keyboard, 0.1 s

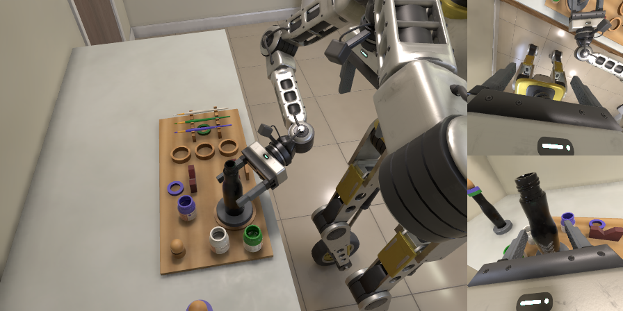R -39 651 490, -81 23 -53, -55 1 84, 74. L 198 392 460, 0 100 0, -29 0 96, 110. Base. Camera 763, -4 74 67, 100 5 0

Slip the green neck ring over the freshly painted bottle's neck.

R> d10 r4 w16 e1 l2 x4
